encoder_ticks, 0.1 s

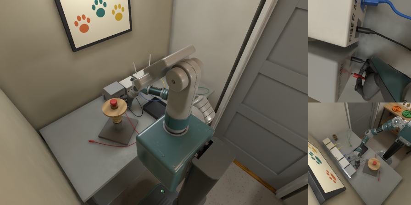R joints 39 37 -45 71 74 -55 126, 658 -146 40, 47 83 -29, -2 -32 -95, 0, tips 17 36 106, 18 57 108, 7 45 63, -10 43 56, -22 41 51. Torso joints 767. Base. Camera -122 278 961, 48 -49 -73, -70 -71 2
2494,2466,1536,2851,2890,1425,3480,0,17,36,106,18,57,108,7,45,63,-10,43,56,-22,41,51,767,0,0,2048

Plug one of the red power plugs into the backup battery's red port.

2498,2466,1536,2848,2891,1421,3478,0,18,49,100,20,46,102,7,45,63,-11,43,56,-22,41,51,767,0,0,2048
